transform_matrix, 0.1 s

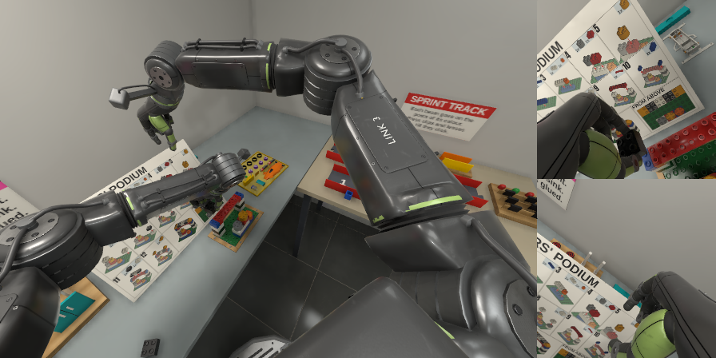R 623 -25 1128, 0 -1 -100, 86 51 -1, 26, tips 15 18 124, 15 75 125, 6 43 75, -10 41 66, -21 39 60. L 522 -81 937, -1 1 -100, -82 -57 1, 14, tips 15 -27 124, 15 -66 125, 7 -45 63, -10 -42 56, -22 -42 51. Base. Camera 96 -42 1434, 62 -36 -70, -50 -87 0
right matrix: -0.507 0.862 0.001 0.623 0.862 0.507 -0.015 -0.025 -0.013 -0.007 -1.000 1.128; gripper: 0.026; thumb: 0.015 0.018 0.124; index: 0.015 0.075 0.125; middle: 0.006 0.043 0.075; ring: -0.010 0.041 0.066; little: -0.021 0.039 0.060
left matrix: 0.572 -0.820 -0.013 0.522 -0.820 -0.572 0.007 -0.081 -0.013 0.006 -1.000 0.937; gripper: 0.014; thumb: 0.015 -0.027 0.124; index: 0.015 -0.066 0.125; middle: 0.007 -0.045 0.063; ring: -0.010 -0.042 0.056; little: -0.022 -0.042 0.051
base: 0.000 0.000 0.000

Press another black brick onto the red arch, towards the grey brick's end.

right matrix: -0.507 0.862 0.002 0.623 0.862 0.507 -0.016 -0.025 -0.015 -0.006 -1.000 1.128; ring: -0.010 0.040 0.067; little: -0.021 0.039 0.059
left matrix: 0.528 -0.849 -0.006 0.528 -0.849 -0.528 0.005 -0.106 -0.007 0.003 -1.000 0.911; gripper: 0.000; thumb: 0.019 -0.064 0.108; index: 0.022 -0.029 0.107
